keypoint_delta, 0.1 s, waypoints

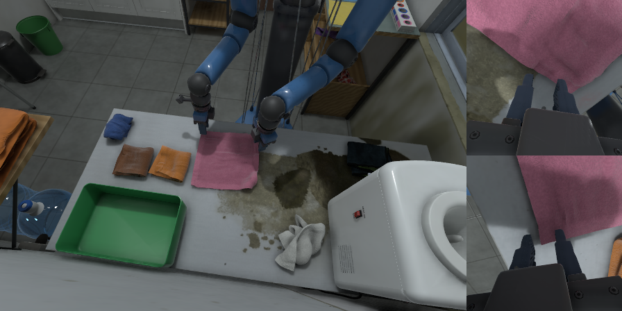R -106 757 517, -2 99 -10, -15 -10 -98, 30. L 121 730 427, -4 100 3, -39 -4 92, 30. Base. Camera 1540, 2 89 46, 100 -2 0

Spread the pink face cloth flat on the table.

R501501501498500497498499498 L502494478489498507503503514 B500500500
